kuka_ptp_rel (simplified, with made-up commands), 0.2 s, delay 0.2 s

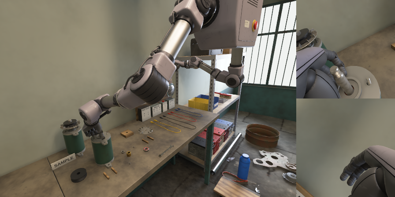R joints -4 11 124 39 -35 -23, 544 -221 428, 71 29 -65, 60 24 76, 36, tips 15 22 124, 23 73 126, 5 73 125, -11 40 66, -27 38 59. L joints -13 45 84 65 -39 -7, 393 514 153, -3 -24 -97, -100 -5 4, 32, tips 15 -14 111, 24 -80 112, 5 -43 74, -11 -40 66, -27 -38 59. Torso joints 713. Base. Camera -305 738 556, 74 -61 -29, -65 -76 -6

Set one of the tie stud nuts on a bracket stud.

R: PTP_REL {A1 0.04, A2 -0.08, A3 -0.03, A4 0.00, A5 -0.02, A6 -0.06}
R: GRIP(36.2)
L: PTP_REL {A1 -4.33, A2 6.00, A3 6.47, A4 0.02, A5 1.44, A6 7.63}
L: GRIP(32.6)
L: SET_index({index_x 0.4, index_y 2.1, index_z -0.2})
